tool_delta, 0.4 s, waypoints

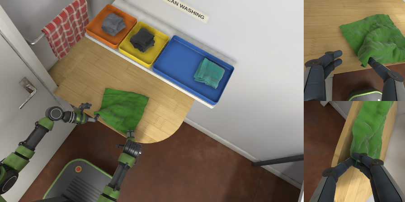R 14 1256 277, -6 67 74, -6 -75 66, 0, tips 0 -6 145, 12 4 147, -12 1 146. L -207 1218 397, 48 70 53, 74 0 -67, 58, tips 0 38 145, 12 -37 146, -12 -37 147. Base. Camera 1284, 11 93 36, 99 -11 0

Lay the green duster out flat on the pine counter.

R500500500t500517491i500485492m500489495 L555512461500489500502t500501500i500499500m500499500 B500500500
